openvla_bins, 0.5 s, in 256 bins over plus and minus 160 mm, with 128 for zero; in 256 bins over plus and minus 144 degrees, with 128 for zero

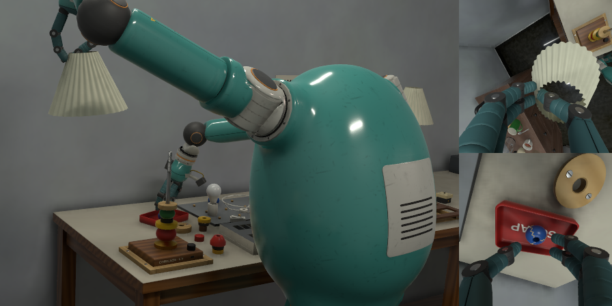R -187 153 1990, -39 88 27, -28 16 -95, 43, tips 0 -30 146, 12 31 147, -12 29 147. L -341 -207 1432, -28 95 16, 96 26 14, 0, tips 0 9 145, 12 -6 147, -12 -6 146. Base. Camera 601, 7 -98 -19

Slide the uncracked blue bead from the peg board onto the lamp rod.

150 77 146 128 129 128 85 128 128 128 128 128 128 128 128 128 128 128 128 128 128 128 0 128 128 128 128 128 128 128 128 128 128 128 128
